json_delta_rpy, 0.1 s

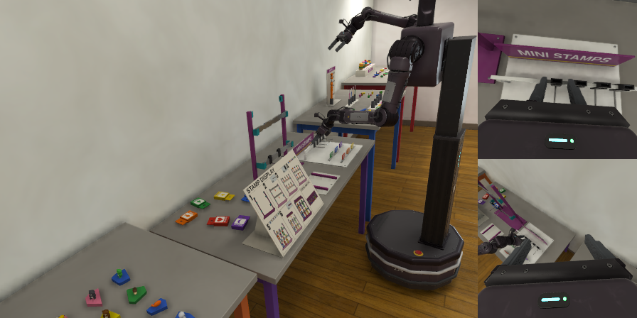R 628 -224 581, 51 54 -66, 75 -66 4, 110. L 570 150 79, 59 7 -81, 13 -99 0, 41. Base. Camera -366 1824 800, 64 -66 -39, -75 -65 -11

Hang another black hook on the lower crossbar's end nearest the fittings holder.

{"left": {"position": {"x": 0.4, "y": -0.1, "z": -0.3}, "grip": 0.01}}
